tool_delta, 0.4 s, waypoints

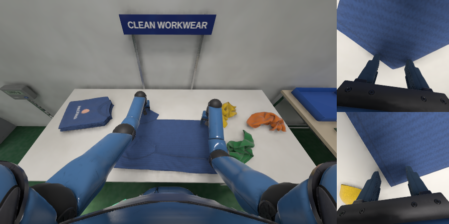R 283 758 483, 1 100 4, -96 0 27, 56. L -196 769 632, -5 95 30, -99 -2 -11, 56. Base. Head 0 52. Camera 1621, 0 79 62, 100 0 0

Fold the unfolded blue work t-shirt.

R474503514501504550500 L493505514498497490500 B500500500
